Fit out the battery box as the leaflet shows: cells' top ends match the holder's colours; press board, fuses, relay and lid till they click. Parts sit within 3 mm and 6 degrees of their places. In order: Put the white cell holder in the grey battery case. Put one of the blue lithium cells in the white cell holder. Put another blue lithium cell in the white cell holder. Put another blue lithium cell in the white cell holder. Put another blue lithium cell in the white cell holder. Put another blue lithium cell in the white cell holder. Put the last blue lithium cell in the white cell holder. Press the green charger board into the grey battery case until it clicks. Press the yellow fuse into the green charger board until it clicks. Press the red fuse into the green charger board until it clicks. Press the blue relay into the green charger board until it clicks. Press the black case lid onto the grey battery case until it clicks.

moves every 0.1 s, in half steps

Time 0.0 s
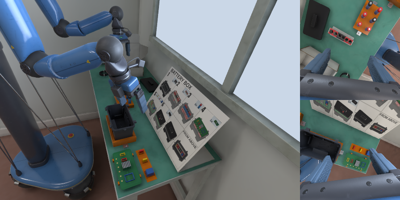C538 R490600368531595509579480442094e401572386 L461601487509599491422502438094e380568493

hold
B501496496
B502486485
B504473472
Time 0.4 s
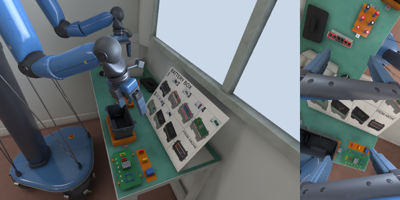C538 R489599362531595507577479440094e401572383 L464601481509599490420502440094e382568490

B505461460
B506453452
B506449448
B506449448
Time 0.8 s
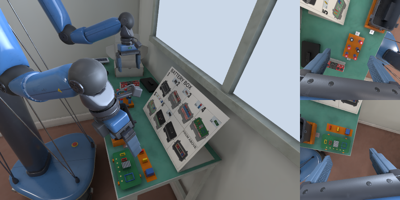C538 R487601320532595504567480428094e402572358 L480601442507599490412502453094e398568467

B506454453
B505463461
B503475472
B501488486
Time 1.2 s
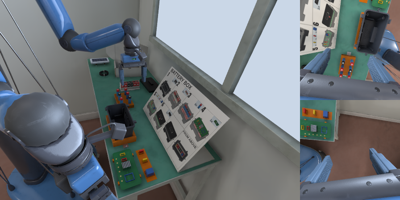C538 R480601291532595501559481422094e399572336 L486601413506599490407502463094e409568444

hold
R499494511
hold
hold
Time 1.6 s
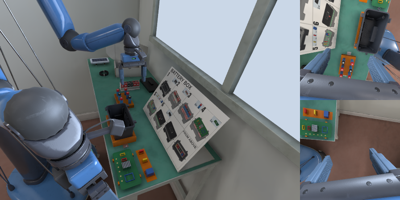C538 R479600294532595500559480422094e399572336 L486601416507599488407502463094e409568443

hold
R500504496500496500460 L499500497501502498460 B500500500
R502506513496480500460 L496504523504514498460
R503508536489462499460 L492508555506526494460
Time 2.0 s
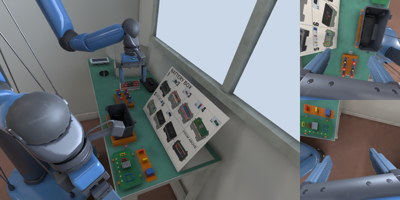C538 R480602295532595501567478429094e399572336 L485601418507599490405504470094e408568444

R505512551482444499500 L487512575508536491500
R508518555480434498500 L487516584511542488500
R506522554480430498461 L488518583513544489469
R506526550480428498500 L487518580513546489500
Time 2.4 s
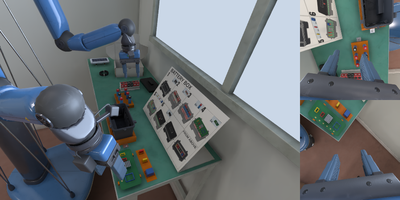C538 R482606307532595503592470475047e395573340 L483605437513599495401514503050e400571450

R507530548480430495500 L487520580515546490500
R506532550480430495500 L488524583515544490500
R506532550480430495500 L488528583516544493500
R506534550480430495500 L489530581516546493500
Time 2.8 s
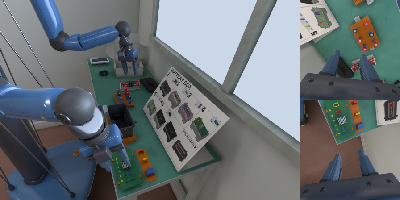C538 R483613318533594505589467531044e391573343 L480611455519598500409518538050e392573453

R507538545481428494500 L490532579517546491500
R504542541481428494500 L489534576518544492500
R503544539479430493500 L488540574519544495500
R504544537479430493500 L487544571519544495500
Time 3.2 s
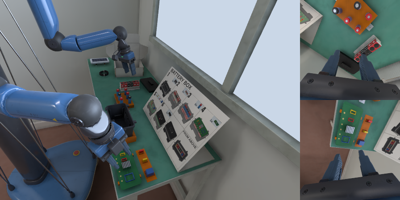C538 R484623327533594508557473578044e388574344 L478619472525597505429515569050e386573455

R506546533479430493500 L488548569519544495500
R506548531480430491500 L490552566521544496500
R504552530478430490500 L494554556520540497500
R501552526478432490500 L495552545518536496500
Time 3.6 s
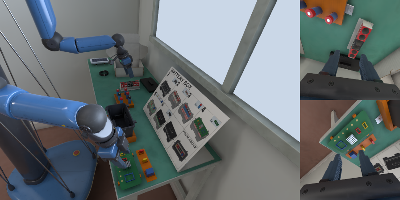C538 R486634334534593511506486599044e388574345 L476631486530595510455505589050e382574455

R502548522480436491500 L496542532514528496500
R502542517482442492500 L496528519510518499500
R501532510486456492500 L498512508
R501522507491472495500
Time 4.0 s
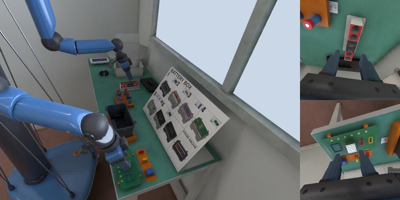C538 R486643338535593513467499594044e388574345 L475637490533594512466500594050e382574455

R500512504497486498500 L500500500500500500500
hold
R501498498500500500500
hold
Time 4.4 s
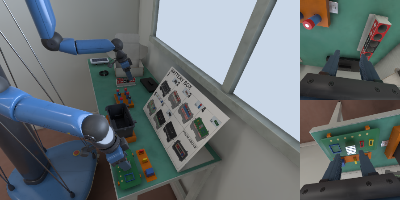C538 R486644338535593514463500593044e389574345 L475637490532594512466500594050e382574455

hold
hold
L482504524
L465508549
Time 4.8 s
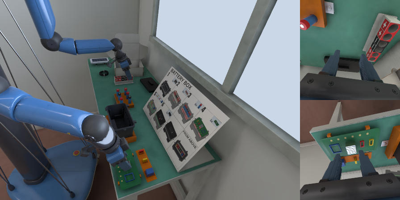C538 R486644338535593514464500593044e389574345 L473637493532594511466500594050e381574455

L465508549
L473506540
L482506529502500501500
R500500500 L487504518
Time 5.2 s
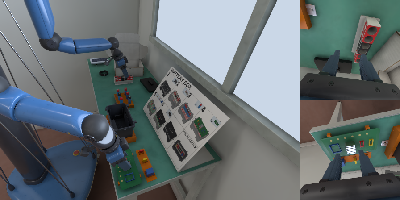C538 R486644338535593514464500593044e389574345 L467639501532594512466500594050e380574454

hold
L499500502
hold
hold
L487498518500498500500
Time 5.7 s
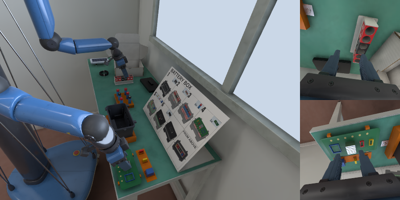C538 R486644338535593514464500593044e389574345 L467639502532594512466500594050e380574454

L476498535
L478500531500498500500
L485500522
hold
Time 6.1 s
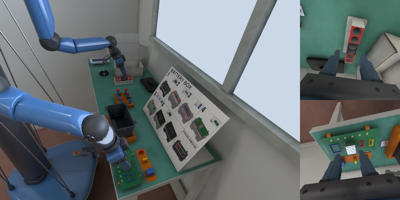C538 R486644338535593514464500593044e389574345 L462639508532594512465500594050e379574454

hold
L500500500
hold
L500502500
L500522500
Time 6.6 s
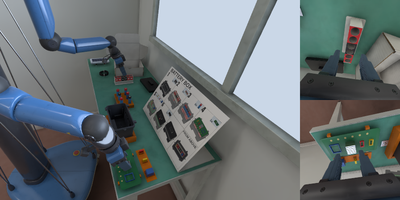C538 R486644338535593514464500593044e389574345 L462639509532594512465500593050e379574455

L500540500500500500485
L500540500
L500528500
L498514499
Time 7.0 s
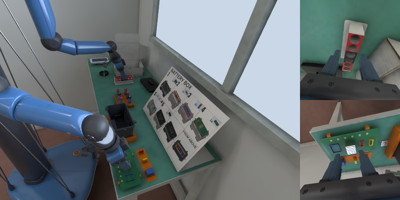C538 R486644338535593514464500593044e389574345 L462647509532594512464500593050e381574455

L498504499
hold
hold
hold
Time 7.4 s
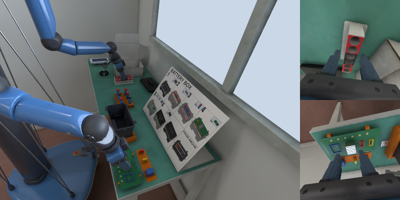C538 R486644338535593514464500593044e389574345 L462648509532594512465500593050e381574455

hold
L500500500500500500480
hold
hold
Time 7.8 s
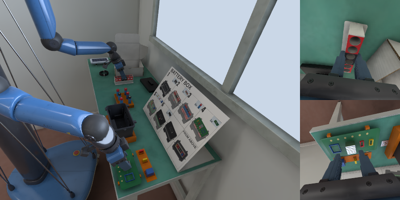C538 R486644338535593514464500593044e389574345 L462648509532594512465500593026e381574455

hold
hold
L500484500
L500466496500504500500
L503446474500516504500
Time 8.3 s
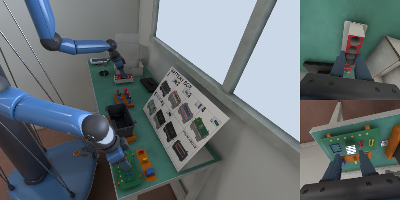C538 R486644338535593513464500593044e389574345 L462643507532594511467500594026e380574455

L504436447501530507500
L508444424501536507500
L510458409499536506500
L511470403499538506500
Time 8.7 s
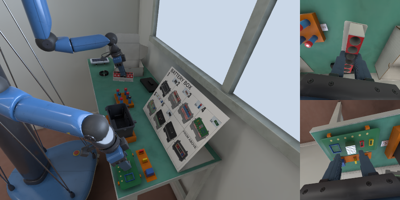C538 R486644338535593514464500593044e389574345 L464631490529596504493498600026e376574452

L510476400499538506500
L510478400498538503500
L512480401498538503500
L510480400498538503500
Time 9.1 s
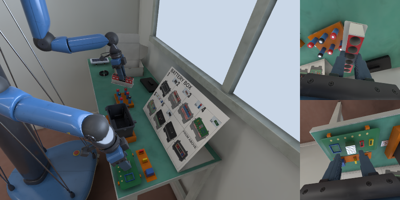C538 R486644338535593513464500593044e389574345 L466627468525597496523498597026e374574452

L510478400496538502500
L511478398496538502500
L513478399497538501500
L513478399496538500500
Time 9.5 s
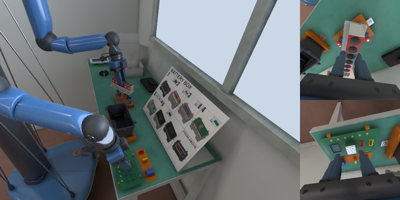C538 R486644338535593513464500593044e389574345 L469622446521597488550500587026e376574453

L510478400496538500500
L510478400495536497500
L511478398495536497500
L513478399495538497500
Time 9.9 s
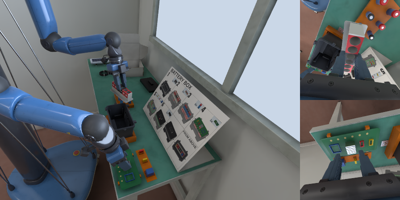C538 R486644338535593513464500593044e389574345 L471617423518596479572501569026e382574452

L513478399495538497500
L511482398493538496500
L510488400494536494500
L510504409494532494500
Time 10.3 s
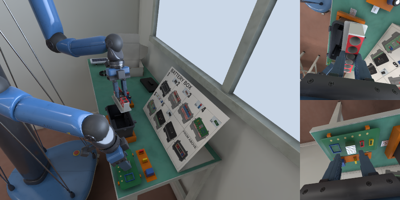C538 R486644338535593513464500593044e389574345 L473614401514595471589501546026e391573448

L508518424496526495500
L506528453498516496500
L503530479
L501518494
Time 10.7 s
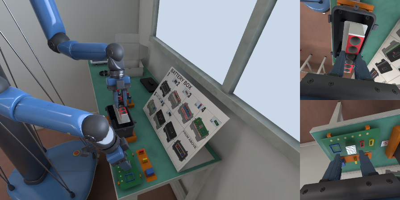C538 R486644338535593514464500593044e389574345 L474620392513594469593500537026e395572445

hold
hold
L499500502
hold
hold
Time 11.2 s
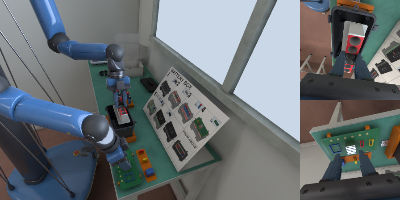C538 R486644338535593514464500593044e389574345 L474621392513594469593500537026e395572445

L500512500
L500526500
L500540500
L500550500
